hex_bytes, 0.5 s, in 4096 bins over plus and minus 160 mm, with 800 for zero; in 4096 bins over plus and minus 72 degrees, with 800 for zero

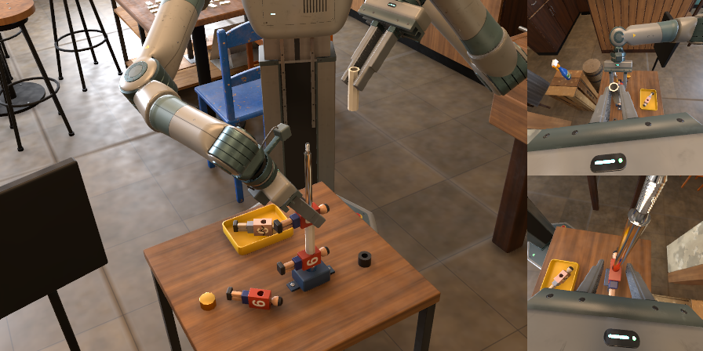R 45 783 933, 52 81 27, 46 0 -89, 52. L 139 525 1007, -57 67 -47, -64 0 77, 20. Base. Camera 978, -4 59 81, 100 6 0

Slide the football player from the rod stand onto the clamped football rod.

4B17F74DB7EA80082397688B7FB8C0800800800FFF800800800
